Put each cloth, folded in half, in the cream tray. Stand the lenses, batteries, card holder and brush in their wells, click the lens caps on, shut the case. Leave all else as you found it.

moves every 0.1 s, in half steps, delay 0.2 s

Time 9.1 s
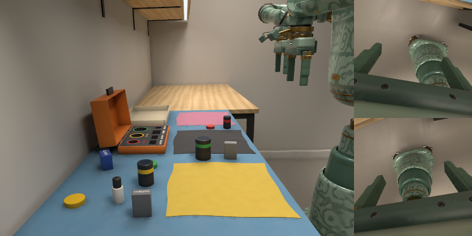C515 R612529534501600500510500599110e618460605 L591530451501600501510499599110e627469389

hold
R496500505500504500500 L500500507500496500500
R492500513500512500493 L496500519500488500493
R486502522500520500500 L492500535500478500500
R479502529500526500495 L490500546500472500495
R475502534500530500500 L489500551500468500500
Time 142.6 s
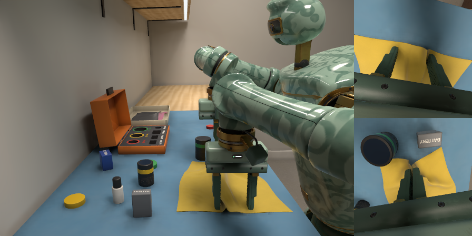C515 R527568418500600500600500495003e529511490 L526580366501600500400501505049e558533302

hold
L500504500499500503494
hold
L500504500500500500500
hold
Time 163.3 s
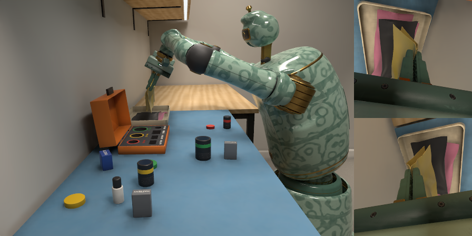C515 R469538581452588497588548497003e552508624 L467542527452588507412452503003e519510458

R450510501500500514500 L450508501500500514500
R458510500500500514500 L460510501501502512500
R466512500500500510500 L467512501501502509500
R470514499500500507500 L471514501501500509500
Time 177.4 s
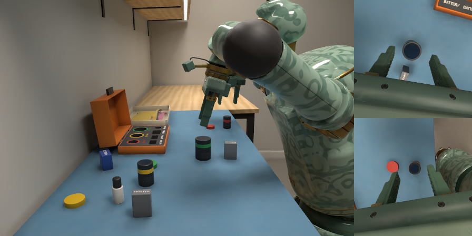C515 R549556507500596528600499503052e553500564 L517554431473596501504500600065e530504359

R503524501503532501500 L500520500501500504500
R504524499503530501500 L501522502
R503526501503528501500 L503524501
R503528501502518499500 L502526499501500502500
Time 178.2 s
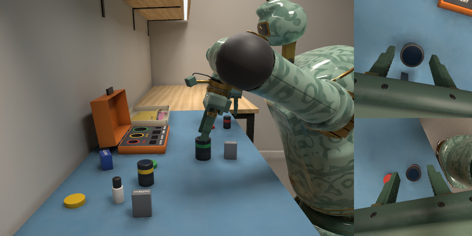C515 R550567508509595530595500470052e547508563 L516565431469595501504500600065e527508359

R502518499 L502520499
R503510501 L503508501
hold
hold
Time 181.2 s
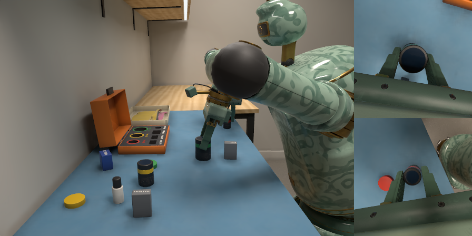C515 R550573507509595529595500470032e545512563 L516571431469595501504500600045e525512359

hold
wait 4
R501484502 L500484500
R501468502 L500468500
R498454501 L503454501
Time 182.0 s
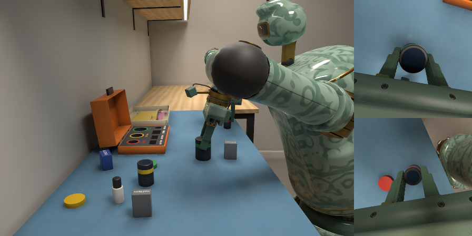C515 R550573507509595529595500470029e545512563 L516571431469595501504500600045e525512359

R494448499500498500500 L503448501
R492456498500490500500 L502454499
R486466497500480500500 L501464497
R474472494503472501500 L499472491
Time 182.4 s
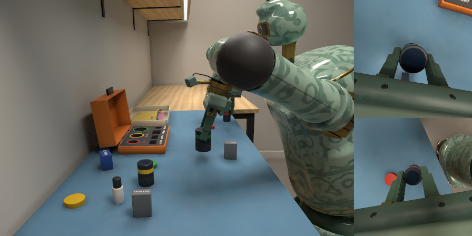C515 R549564508509595529596500471029e548507564 L516562431469595501504500600045e527508359

R462476487501468502500 L499476488
R454478483500466500500 L499478484
R447480480500466500500 L497480482
R444484475501468502500 L498482480
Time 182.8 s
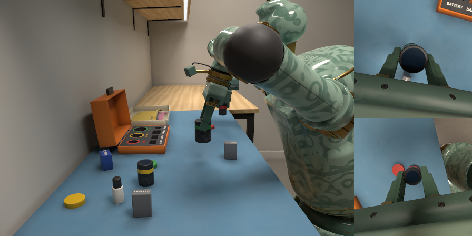C515 R544558506503595531599500489029e549502561 L516556429469595501504500600045e530505357

R440486473499468503500 L498484480
R440490473499466503500 L499488481
R443492474500466500500 L497490482
R446496472500466500500 L497490482
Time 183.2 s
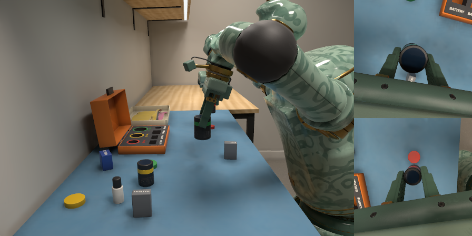C515 R531555501496595531599500514029e548498555 L515553425469595502504500600045e533505353

R448498470499466503500 L499490484
R447498469499468503500 L499492484
R447498466498468501500 L499494484
R445500463500466500500 L499494484
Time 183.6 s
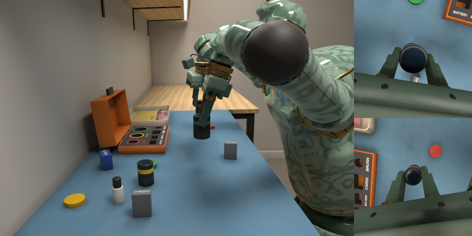C515 R519554495489595529592499538029e545496549 L514551421469595501504500600045e536505349

R445500460501466502500 L499494484
R444502458499466503500 L499494484
R444502458498466501500 L499494484
R445502456498468501500 L500494486
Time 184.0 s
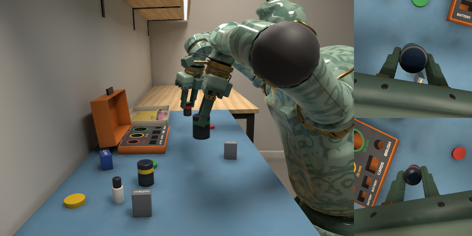C515 R507554488482595525580499560029e541496542 L514550418469595501504500600045e538506346

R445502456498468501500 L499494484
R445502456498466501500 L499494484
R444502454498466501500 L498494487
R446504454499466503500 L498496487
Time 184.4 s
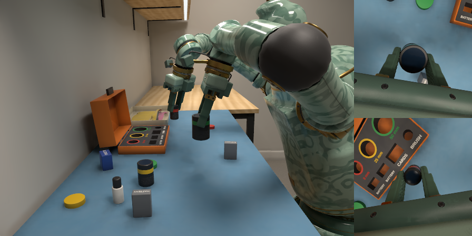C515 R495555478477595520563499578029e537498534 L513550414469595501504500600045e541507343

R446504454499468503500 L498496487e503512491
R448504456498468501500 L499496488e500514493
R447506459500470500500 L498496490e499512496
R448508460498474501500 L499496491
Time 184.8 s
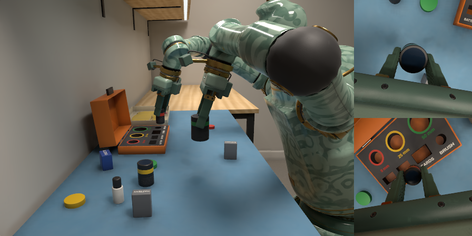C515 R482556469472595513542500591029e533501525 L512549411469595502504500600045e542509341

R449514462498480501500 L499498491
R449520462499482503500 L497498492
R452524463499482503500 L497498492
R462520470498486501500 L498498494
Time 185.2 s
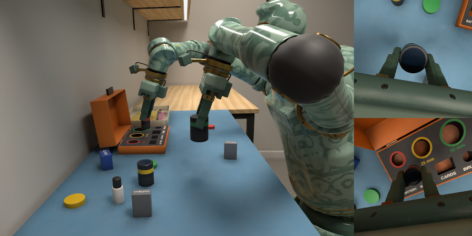C515 R471558460471595507524500597029e530507515 L512549409469595501504500600045e543511339

R475512478498492501500 L498498497
R489506488
R498502497500498500500 L502496499
hold
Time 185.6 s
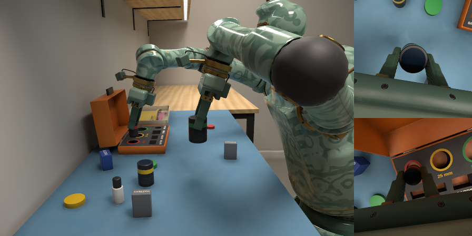C515 R462562454470595504513500599029e528513505 L511549408469595501504500600045e543511338

R503498501500500500500
hold
R503500501
R503504501
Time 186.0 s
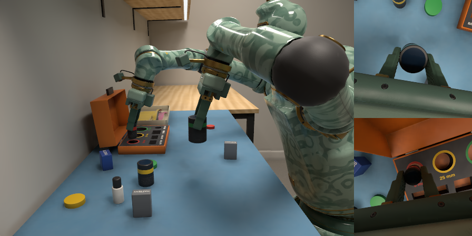C515 R462563453470595504512500599029e528513504 L511549407469595501504500600045e544511338

R501508502
R502510503
R504508502
R503506501
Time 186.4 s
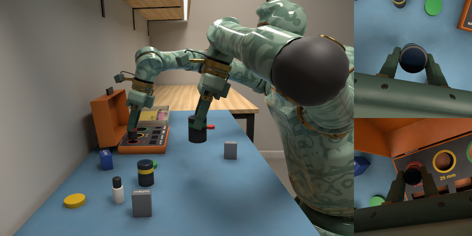C515 R462564454470595504513500599029e528514505 L511549407469595501504500600045e544511338

hold
hold
hold
hold
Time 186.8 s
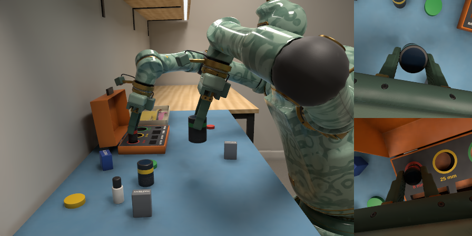C515 R462566454470595504513500599029e528515505 L511549407469595501504500600045e544511338

hold
R503496501
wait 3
R503500501
R503504501
R500508500
R500510500
R503512501
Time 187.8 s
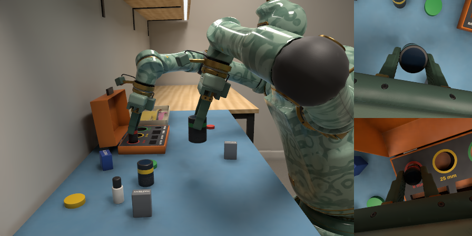C515 R462566454470595504513500599029e528515506 L511549408469595501504500600045e544511338

R503512501
R503512501
R500510500
R500510500
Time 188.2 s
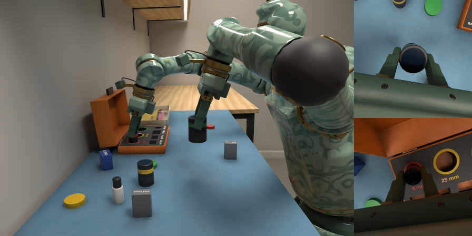C515 R462569454470595504513500599029e527516506 L511549408469595501504500600045e544511338

R503510501
R503508501
R501506502
hold
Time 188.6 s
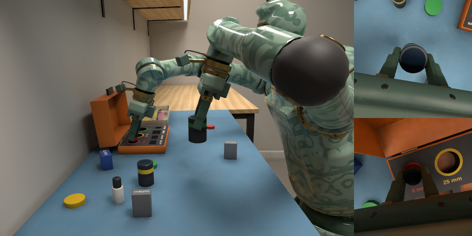C515 R462572454470595504513500599029e527517506 L511549407469595501504500600045e544511338

hold
R500504500
R500502500500500500513
hold
R501498502
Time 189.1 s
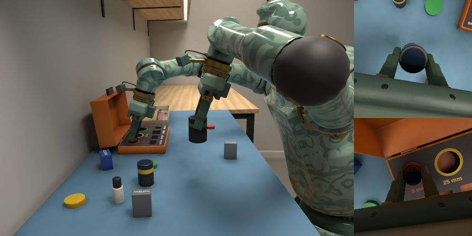C515 R462572454469595504513500599029e527518506 L511549407469595501504500600045e544511338

R503494501
hold
hold
hold
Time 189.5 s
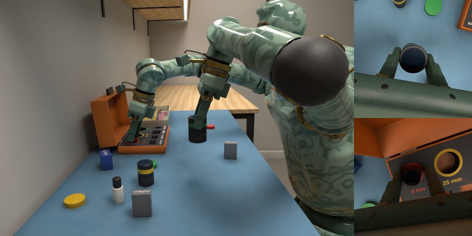C515 R462572454469595504513500599042e527518507 L511549408469595501504500600045e543511338

R504474499500500500503
R506450498500500500508
R510434500
R516436501500502500500
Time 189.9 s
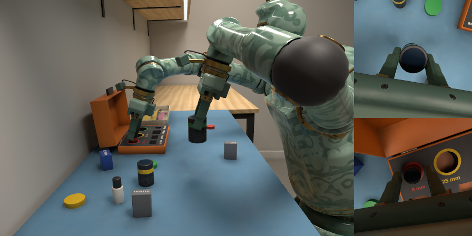C515 R462569454469595504513500599050e527517506 L510549408469595501504500600045e544511338

R525450512499508498500
R536466524501512497500
R549476539499512496500
R561480553499512496504
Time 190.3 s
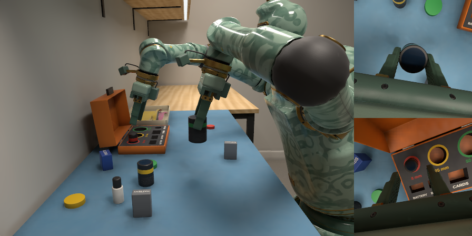C515 R466557455470595505516501599050e529509507 L511549407469595502504500600045e544511338

R572482565499514496500
R578484570499514496500
R581488575499514496500e528480593
R584490576499514496500e532486592
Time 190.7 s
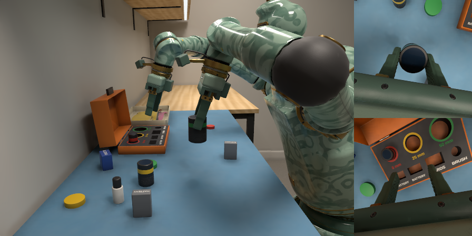C515 R479553467473596507526501597054e533502522 L511549408469595502504500600045e544511338

R583494574498514494500e533492582
R579496569500514493503
R574500561501516494500
R572506555499520496500
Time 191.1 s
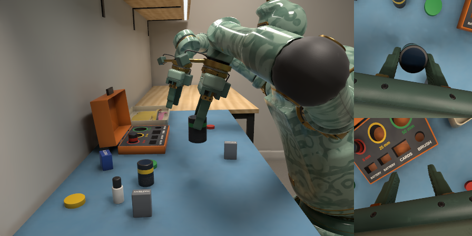C515 R497552483476597508535501594056e540499542 L511549408469595502504500600045e544511338

R570514551499522496500
R569522550499522496500
R570530549499522496500
R570536549501522497503
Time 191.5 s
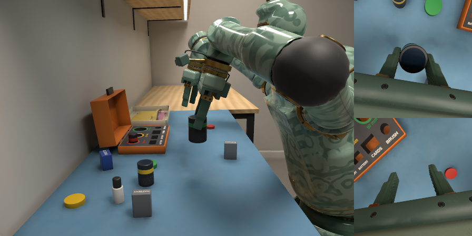C515 R512554494479597511548501588057e547499555 L511549408469595502504500600045e544512338

R571542546501522497500
R568544543498522497500
R556536535498518497500
R538526523501512497500
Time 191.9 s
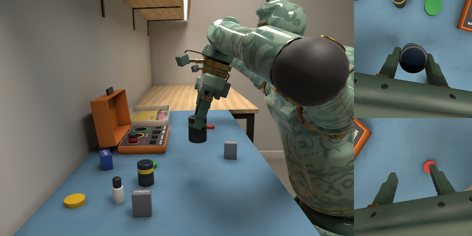C515 R526562504482598513562501579060e553503566 L511549408469595502504500600045e544512338

R520514511
hold
R503500501
hold
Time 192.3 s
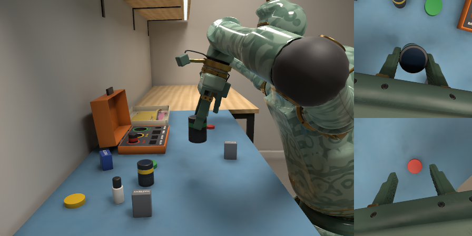C515 R533566508484598514567500574060e556507571 L511549408469595501504500600045e543511338

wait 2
L492498520
L480498541500498500500
L466498563
L458498576500496500500
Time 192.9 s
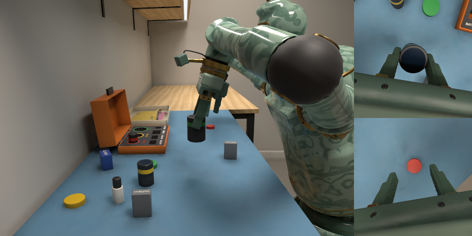C515 R533566508485598514567500574060e556507571 L509549410469595501504500600045e542511340

L457498581
L455498582501498502500
L455498582501498502500
L454498581501496502500
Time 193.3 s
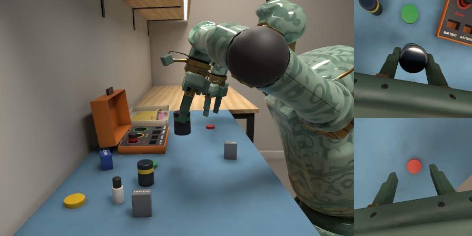C515 R533566508485598514567500574060e556507571 L500549426470595500501501600045e531507354

L455500580
L455500580502498503500
L455498580502496503500
L455498580
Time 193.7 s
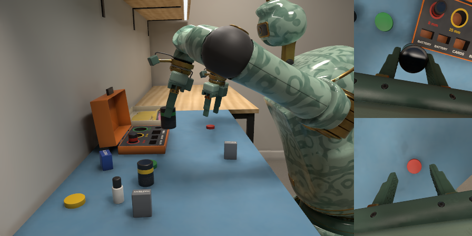C515 R533566508485598514567500574060e556507571 L490550444470595499499500600045e523505372

L455498580499498503500
L454500581499498503500
L452502585501498502500
L449504589501498502500
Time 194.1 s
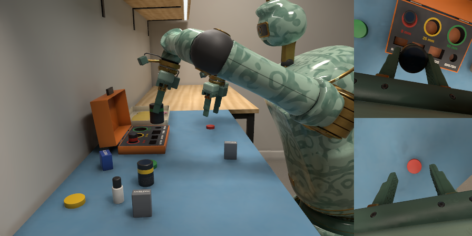C515 R533566508485598514567500574060e556507571 L480550461469595498496501600045e519504391

L446510591501498502500
L446516591
L456526574502498503500
L472532551
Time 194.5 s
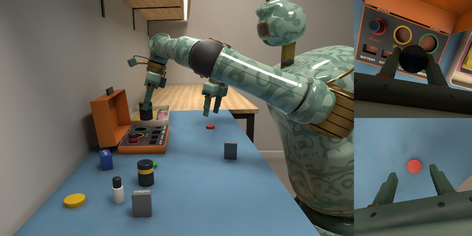C515 R533566508485598514567500574060e556507571 L469553480471596498494501600045e519508415

L485536525
L493536507
L499522498
hold
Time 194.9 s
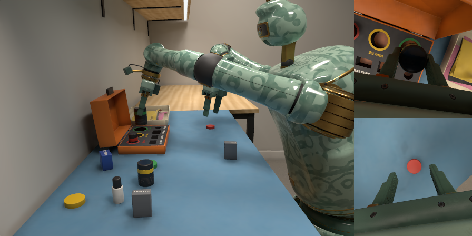C515 R533566508485598514567500574060e556507571 L463561489469595498493500600045e523517433

hold
hold
L501500497
L501502497
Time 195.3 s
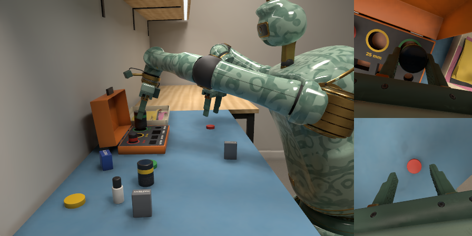C515 R533566508485598514567500574060e556507571 L463563489469595498494500600045e522518432

L499502496
L499502496
hold
L501500497
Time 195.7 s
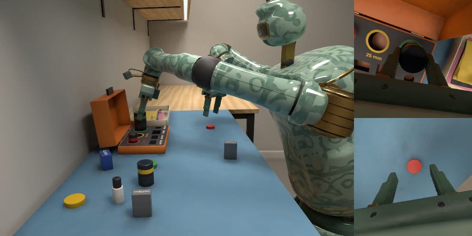C515 R533566508485598514567500574060e556507571 L463564489469595498494500600045e522518431

L502502499
L502504499
L502506499
L502506499
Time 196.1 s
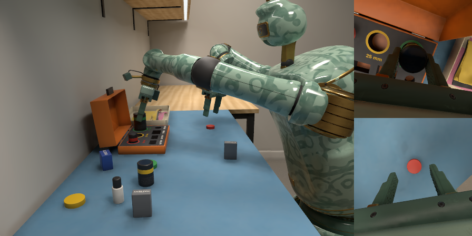C515 R533566508485598514567500574060e556507571 L463565488469595498494500600045e521519430

L503504501
hold
hold
hold
